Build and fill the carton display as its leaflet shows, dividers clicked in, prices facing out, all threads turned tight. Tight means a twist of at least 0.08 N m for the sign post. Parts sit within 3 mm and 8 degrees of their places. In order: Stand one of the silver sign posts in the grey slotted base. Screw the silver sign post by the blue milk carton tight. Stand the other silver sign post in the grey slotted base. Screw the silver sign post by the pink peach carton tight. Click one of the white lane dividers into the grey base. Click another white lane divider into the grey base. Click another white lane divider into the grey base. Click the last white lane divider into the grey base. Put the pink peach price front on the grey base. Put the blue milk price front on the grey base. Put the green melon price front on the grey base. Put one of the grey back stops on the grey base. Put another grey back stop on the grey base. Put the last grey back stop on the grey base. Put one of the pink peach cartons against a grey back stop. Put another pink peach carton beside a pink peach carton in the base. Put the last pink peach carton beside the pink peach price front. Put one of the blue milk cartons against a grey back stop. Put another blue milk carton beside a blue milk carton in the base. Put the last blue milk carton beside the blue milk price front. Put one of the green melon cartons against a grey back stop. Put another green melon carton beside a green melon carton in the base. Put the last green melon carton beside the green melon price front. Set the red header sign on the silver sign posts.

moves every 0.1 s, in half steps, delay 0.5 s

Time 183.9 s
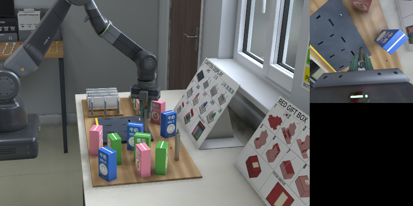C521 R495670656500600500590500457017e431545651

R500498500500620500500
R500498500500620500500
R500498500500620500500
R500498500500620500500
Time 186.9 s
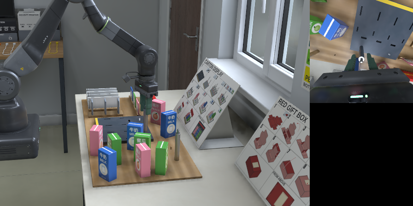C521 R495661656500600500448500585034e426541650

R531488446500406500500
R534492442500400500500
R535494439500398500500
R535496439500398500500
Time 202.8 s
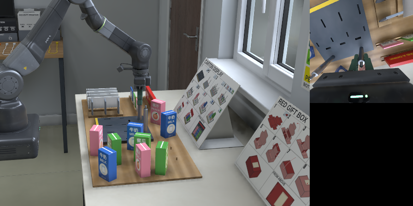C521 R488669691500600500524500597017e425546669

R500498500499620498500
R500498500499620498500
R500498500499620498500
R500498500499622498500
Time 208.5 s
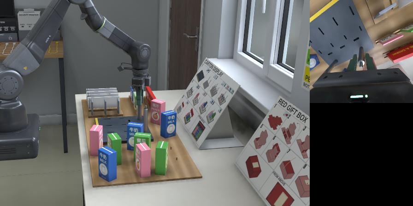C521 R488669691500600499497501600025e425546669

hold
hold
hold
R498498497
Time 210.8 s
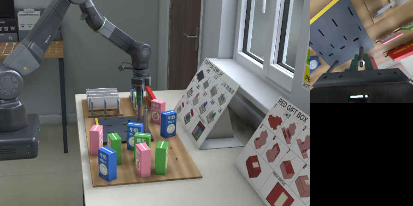C521 R488669691500600500545501589017e425546669

R501500497499620498500
R501500497499620498500
R501500497499620498500
R501500497499622498500
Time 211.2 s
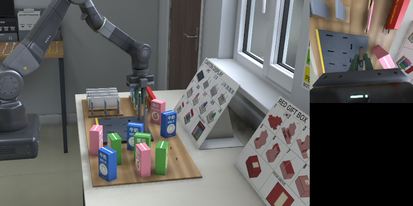C521 R488669691500600500598500521017e425546669

R501500497499622498500
R501500497499620498500
R501500497499620498500
R501500497499620498500
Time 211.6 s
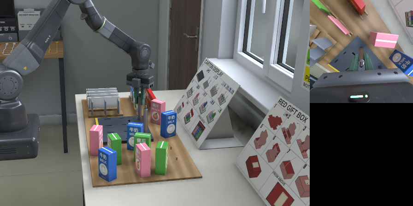C521 R488669691500600500578500437017e425546669

R501500497499620498500
R501500497499620498500
R501500497499620498500
R501500497499620498500
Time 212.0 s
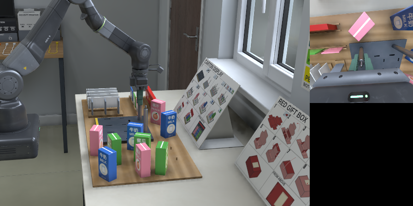C521 R488669691500600500499500400017e425546669

R501500497499620498500
R500500496499620498500
R500500496500620500500
R500500496500620500500
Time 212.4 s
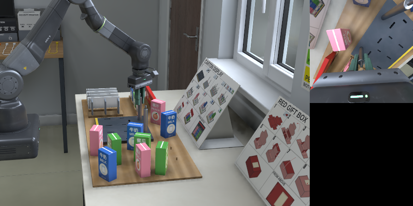C521 R488669691500600500422500438017e425546669

R500500496500594500500
R500500496500546500500
hold
hold
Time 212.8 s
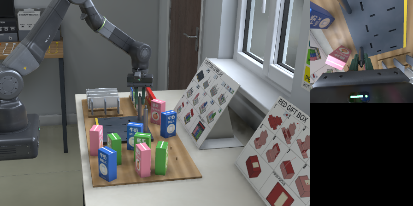C521 R488669691500600500403500522017e425546669

R499498498500500500500
hold
hold
hold
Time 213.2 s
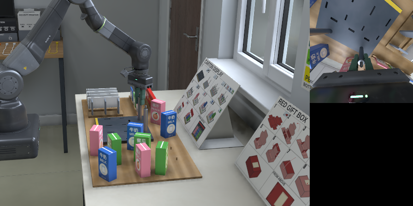C521 R488669691500600500428500569017e425546669

R499498498500500500500
hold
hold
hold
R499498498500500500510
R499498498500500500508
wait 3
R498500497500468500500
R498500497500420500500
R498500497500390500500
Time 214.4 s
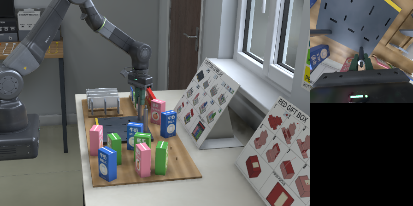C521 R488669691500600500428500570021e425546669

R499498498500380500500
R499498498500378500500
R499498498500380500500
R497500499500380500500
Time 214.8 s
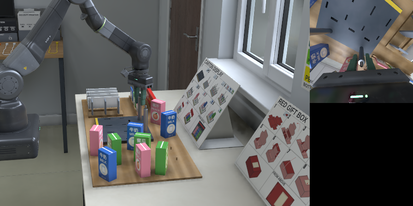C521 R488669691500600500417500556025e425546669

R497500499500380500500
R499498498500380500500
R499498498500380500500
R499498498500380500500
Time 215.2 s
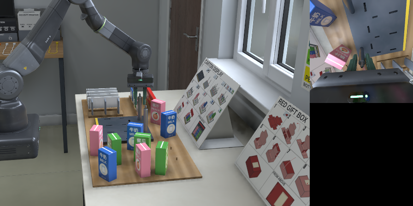C521 R488669691500600500402500482025e425546669

R497498499500380500500
R499498498500380500500
R499498498500380500500
R499498498500378500500
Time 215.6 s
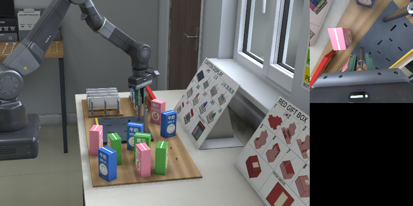C521 R488669691500600500452500412025e425546669

R497498499500378500500
R499498498500380500500
R499500498500380500500
R499500498500380500500
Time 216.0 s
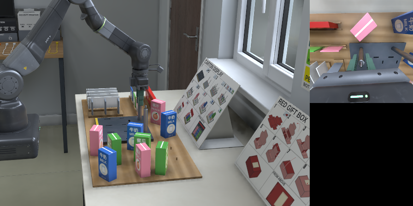C521 R488669691500600500548500412025e425546669

R497498499500380500500
R497498499499380498500
R499498498499380498500
R499498498500380500500
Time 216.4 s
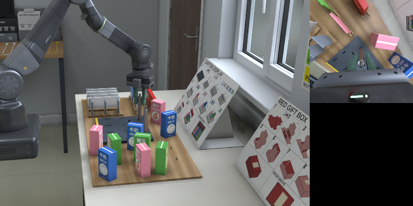C521 R488669691500600500599500484025e425546669

R499498498500380500500
R498500497500380500500
R499498498500380500500
R499498498500410500500
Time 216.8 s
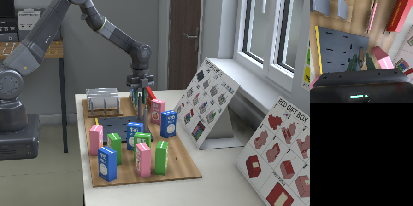C521 R488669691500600500574500567025e425546669

R497498499500458500500
hold
hold
R499498498500500500484
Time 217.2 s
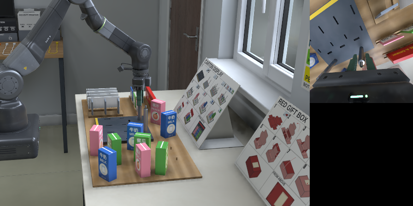C521 R488669691500600500495500600025e425546669

hold
hold
hold
hold
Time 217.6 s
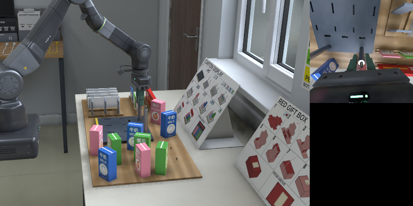C521 R488669691500600499465501594025e425546669

hold
R499500498500502500500
R499500498500532500500
R498500497500580500500
R499500498500610500500
R499500498500618500500
R499500498500620500500
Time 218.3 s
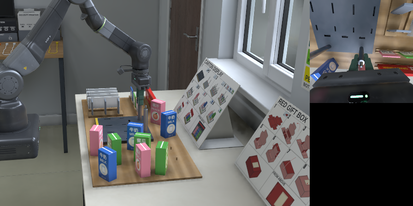C521 R488669691500600500465500594017e425546669

R499500498499620498500
R499500498499620498500
R499500498499622498500
R499500498499622498500
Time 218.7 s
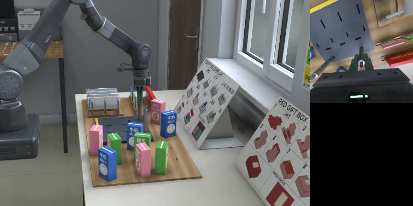C521 R488669691500600500514500599017e425547669

R499500498499620498500
R499500498499620498500
R500500500499620498500
R502500499499620498500
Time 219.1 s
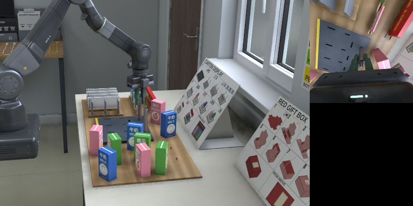C521 R488669691500600500591501541017e425547669

R502500499499620498500
R502500499499620498500
R502500499499620498500
R501500497499620498500
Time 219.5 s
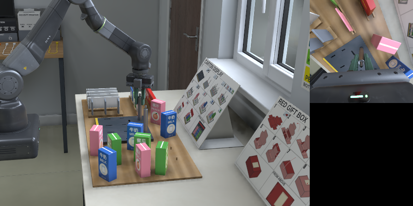C521 R488669691500600500589500454017e425546669

R501500497499620498500
R501500497499620498500
R501500497499622498500
R501500497499622498500
